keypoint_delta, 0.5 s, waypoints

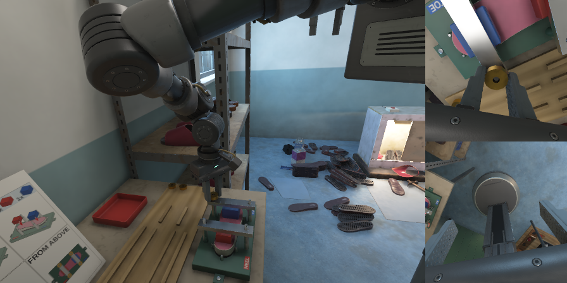R 382 -49 799, 0 100 0, 88 0 48, 110. L -20 386 519, 0 100 1, -82 0 -58, 28. Base. Camera 488, -2 38 92, 100 6 0

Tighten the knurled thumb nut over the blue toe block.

R500500499 L501500499506500550492500451 B500500500
